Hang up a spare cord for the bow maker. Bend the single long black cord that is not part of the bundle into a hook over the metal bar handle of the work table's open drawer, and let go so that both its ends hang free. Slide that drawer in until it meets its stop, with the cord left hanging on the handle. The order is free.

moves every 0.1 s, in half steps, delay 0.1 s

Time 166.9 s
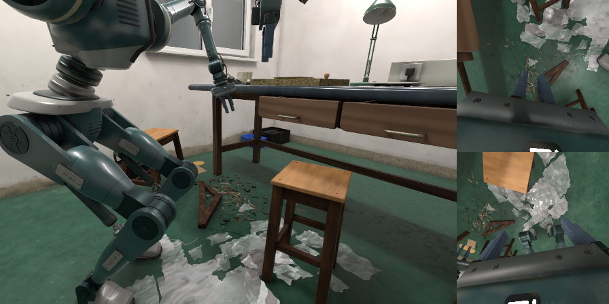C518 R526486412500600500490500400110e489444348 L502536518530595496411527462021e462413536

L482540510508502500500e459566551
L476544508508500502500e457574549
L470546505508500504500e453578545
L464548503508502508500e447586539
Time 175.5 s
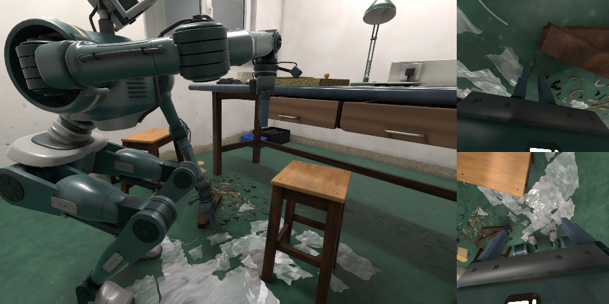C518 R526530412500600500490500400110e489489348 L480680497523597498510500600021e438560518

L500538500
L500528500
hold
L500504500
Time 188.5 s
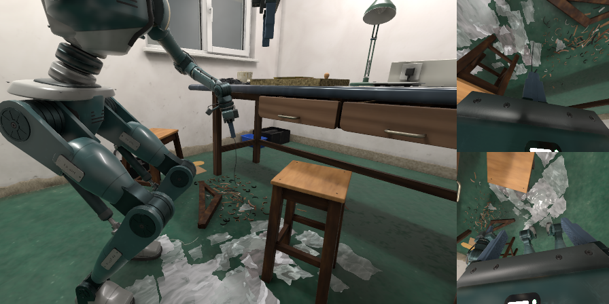C518 R526475412500600500490500400110e489434348 L506562496523597500503499600000e445478543

hold
hold
hold
hold
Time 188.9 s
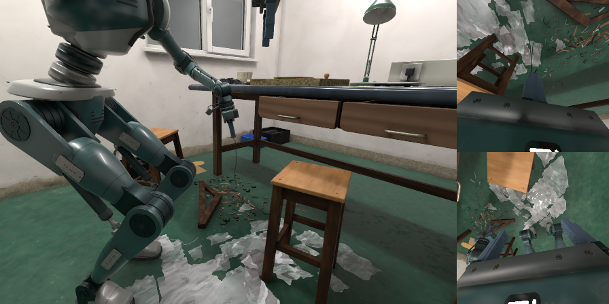C518 R526475412500600500490500400110e489434348 L506562496523597500503499600000e445478543

hold
hold
hold
hold
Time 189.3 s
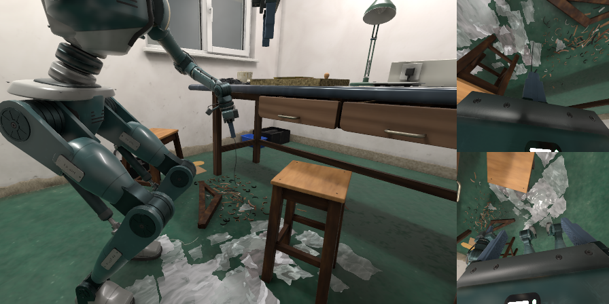C518 R526475412500600500490500400110e489434348 L506562496523597500503499600000e445478543

hold
hold
hold
hold
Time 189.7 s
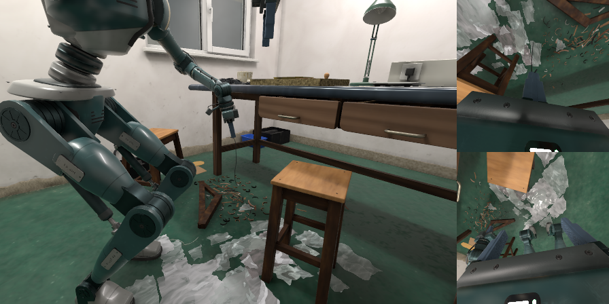C518 R526475412500600500490500400110e489434348 L506562496523597500503499600000e445478543

hold
hold
hold
hold
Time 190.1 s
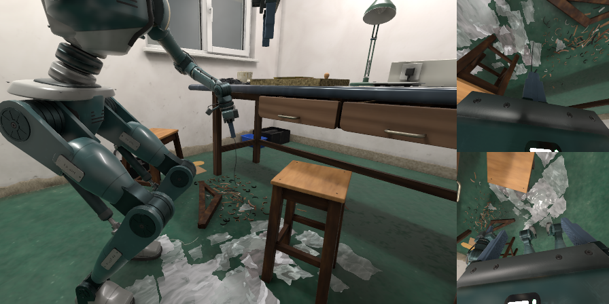C518 R526475412500600500490500400110e489434348 L506562496523597500503499600000e445478543

hold
hold
hold
hold
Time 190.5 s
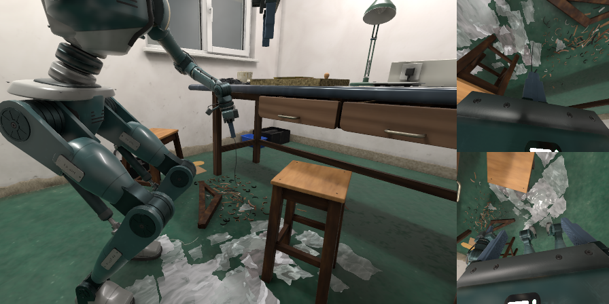C518 R526475412500600500490500400110e489434348 L506562496523597500503499600000e445478543

hold
hold
hold
hold
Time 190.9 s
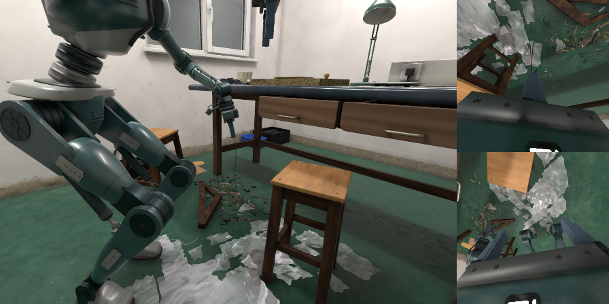C518 R526475412500600500490500400110e489434348 L506562496523597500503499600000e445478543

hold
hold
hold
hold
hold
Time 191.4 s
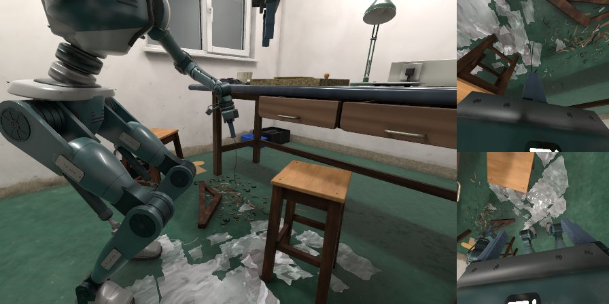C518 R526475412500600500490500400110e489434348 L506562496523597500503499600000e445478543

hold
hold
hold
hold
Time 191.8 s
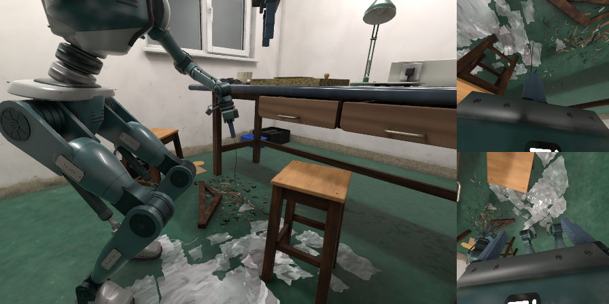C518 R526475412500600500490500400110e489434348 L506562496523597500503499600000e445478543

hold
hold
hold
hold
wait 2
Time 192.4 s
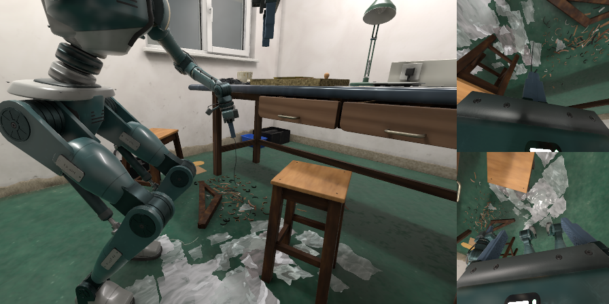C518 R526475412500600500490500400110e489434348 L506562496523597500503499600000e445478543

hold
hold
hold
hold
hold
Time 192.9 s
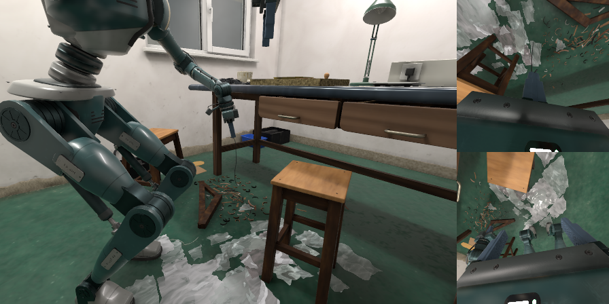C518 R526475412500600500490500400110e489434348 L506562496523597500503499600000e445478543

hold
hold
hold
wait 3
L508472504500496500500
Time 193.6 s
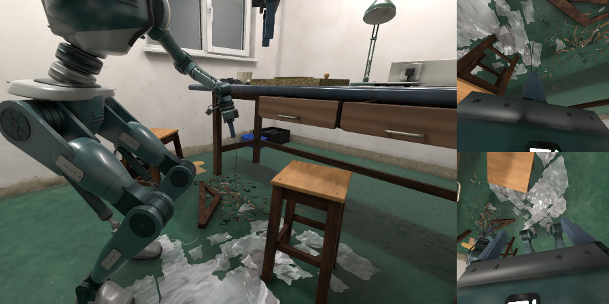C518 R526475412500600500490500400110e489434348 L506562496523597500503499600000e445478543

L516442510500492500500
L522418516500488500500
L526406518500486500500
L528398518500484500500
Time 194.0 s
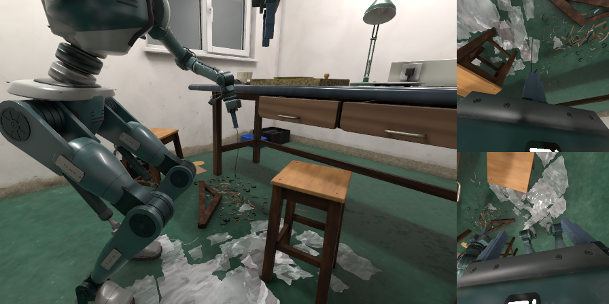C518 R526475412500600500490500400110e489434348 L510548498523597502496499600000e445473545

L528398516498484500500
L528398516498486500500
L528398518500486500500
L528398518500484500500
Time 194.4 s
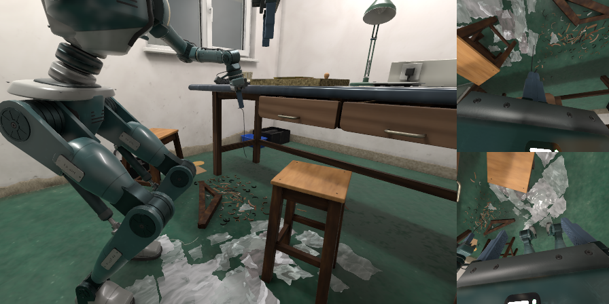C518 R526475412500600500490500400110e489434348 L516525502523597504485500599000e447464549

L528398516500482500500
L528398516500482502500
L528398514500480502500
L528398512500478502500
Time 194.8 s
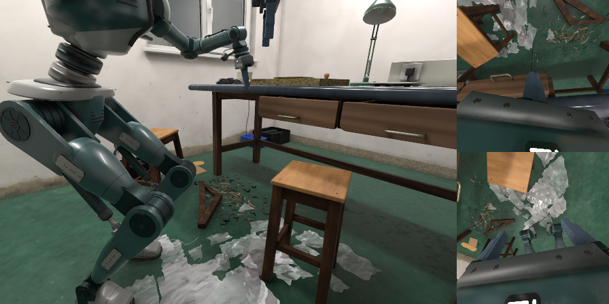C518 R526475412500600500490500400110e489434348 L523503506522597507471499596000e452460548

L528398512498476500500
L528400510498476500500e548478481
L532400507500474502500e556456479
L542406495500474502500e567450469
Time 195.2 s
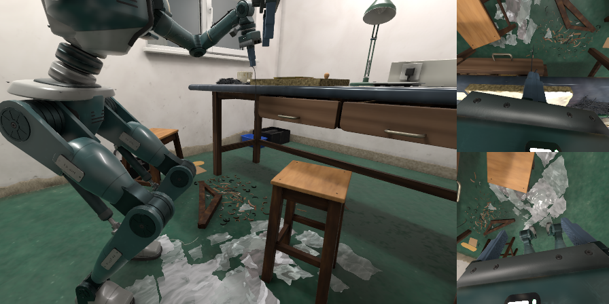C518 R526475412500600500490500400110e489434348 L529480509520598510454500589000e461457545

L554416481500476500500e571448459
L567440463500482500500e571444451
L571466447500486500500e565446447
L569488443e557456447
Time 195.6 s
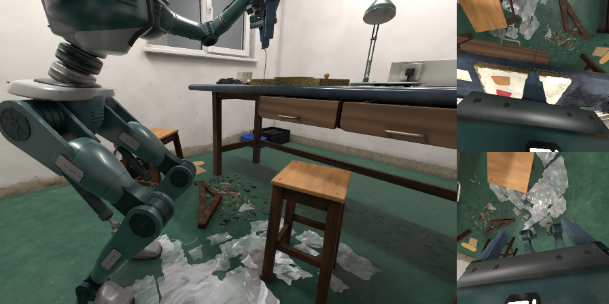C518 R526475412500600500490500400110e489433348 L542465503516598513440499580000e476446536

Re500502500 L563502445502496498500e545466451
Re500500500 L553508451e535468457
L547508457e525472462
L537506467e523482466
